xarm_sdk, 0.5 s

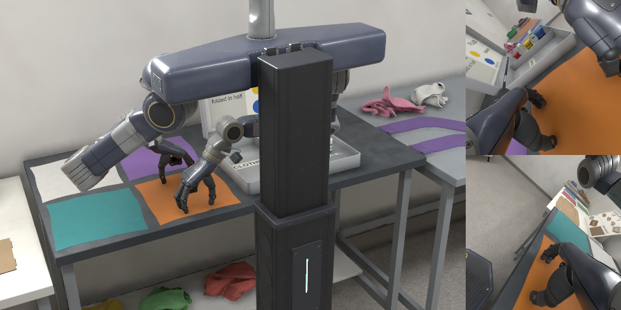R 258 94 15, 0 1 -100, 1 100 1, 65, tips 15 7 124, 24 87 125, 7 86 125, -10 40 66, -21 39 60. L 444 90 15, 0 0 -100, 1 100 0, 64, tips 15 -7 125, 24 -86 125, 6 -86 125, -10 -40 66, -21 -39 60. Base. Camera -1145 629 924, 81 -38 -45, -44 -90 -3
right.set_servo_cartesian([257.9, 94.0, 14.5, 179.7, 0.2, 179.2])
right.set_gripper_position(574)
right.move_thumb(14.7, 6.8, 124.3)
right.move_index(24.0, 86.9, 125.3)
right.move_middle(6.6, 86.5, 124.9)
right.move_ring(-9.8, 40.5, 65.8)
right.move_little(-21.5, 39.2, 60.0)
left.set_servo_cartesian([444.2, 89.7, 14.6, -179.8, -0.1, 179.3])
left.set_gripper_position(566)
left.move_thumb(15.2, -7.2, 124.5)
left.move_index(23.6, -86.2, 125.3)
left.move_middle(6.2, -86.1, 125.0)
left.move_ring(-9.7, -39.8, 66.3)
left.move_little(-21.3, -39.2, 59.7)
base.move(0.0, 0.0, 0.0)

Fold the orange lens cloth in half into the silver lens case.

right.set_servo_cartesian([257.9, 93.6, 11.4, 179.7, 0.2, 179.2])
right.set_gripper_position(428)
right.move_thumb(15.6, 22.7, 123.8)
right.move_index(22.9, 78.8, 125.3)
right.move_middle(6.4, 78.8, 124.8)
right.move_ring(-9.8, 40.5, 63.8)
right.move_little(-21.0, 39.2, 58.0)
left.set_servo_cartesian([444.0, 89.9, 10.8, -179.7, -0.1, 179.3])
left.set_gripper_position(432)
left.move_thumb(15.7, -21.9, 123.9)
left.move_index(23.1, -78.7, 125.3)
left.move_middle(6.2, -78.9, 124.6)
left.move_ring(-9.7, -40.3, 64.3)
left.move_little(-21.3, -39.2, 57.6)
base.move(0.0, 0.2, 0.0)
